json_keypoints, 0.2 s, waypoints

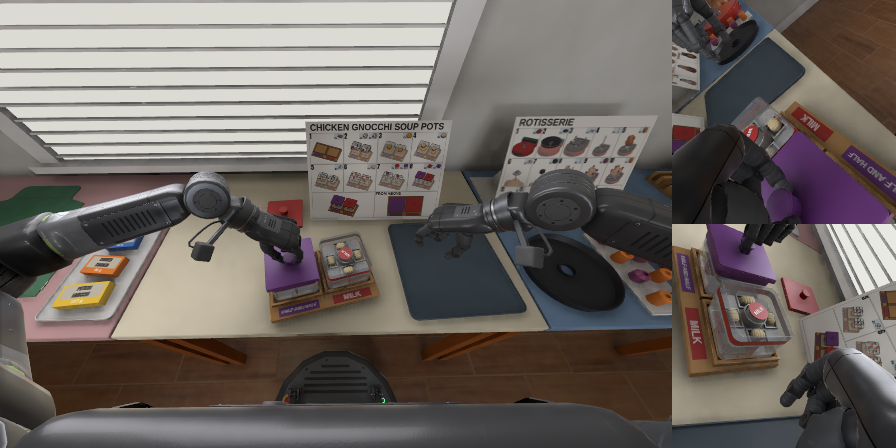R 344 -222 162, 0 0 -100, 50 87 0, 31, tips 15 15 125, 15 78 125, 7 44 74, -10 40 66, -21 39 60. L 340 109 120, -3 -3 -100, 5 100 -3, 7, tips 12 -32 123, 15 -63 124, 7 -45 62, -10 -43 56, -22 -42 51. Base. Head -1 50. Camera 83 -1 586, 62 -1 -79, -1 -100 0
{"right": {"points": [343.6, -222.1, 282.2, 331.4, -243.7, 162.1, 356.8, -199.8, 162.3], "thumb": [15.0, 15.2, 124.6], "index": [15.3, 78.0, 125.3], "middle": [6.6, 43.9, 73.8], "ring": [-10.1, 40.2, 65.7], "little": [-21.4, 39.1, 59.6]}, "left": {"points": [343.4, 112.0, 240.3, 340.5, 122.1, 120.0, 339.3, 95.0, 120.8], "thumb": [11.5, -31.8, 123.2], "index": [15.3, -62.7, 124.4], "middle": [6.6, -45.1, 62.5], "ring": [-10.4, -43.3, 55.9], "little": [-21.9, -41.7, 50.7]}, "base": [0.0, 0.0, 0.000], "head": [-0.010, 0.873]}

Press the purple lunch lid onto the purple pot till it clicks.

{"right": {"points": [344.0, -222.2, 281.9, 331.6, -243.9, 161.8, 357.1, -199.8, 162.0], "thumb": [15.2, 14.7, 124.6], "index": [15.3, 77.5, 125.3], "middle": [6.6, 43.9, 73.9], "ring": [-10.1, 40.1, 65.3], "little": [-21.1, 39.1, 58.9]}, "left": {"points": [343.9, 111.7, 238.5, 341.4, 118.1, 118.3, 340.5, 98.1, 119.0], "thumb": [12.8, -38.3, 121.6], "index": [15.9, -56.7, 122.4], "middle": [6.6, -44.4, 63.3], "ring": [-10.5, -43.6, 55.8], "little": [-21.5, -41.6, 50.7]}}
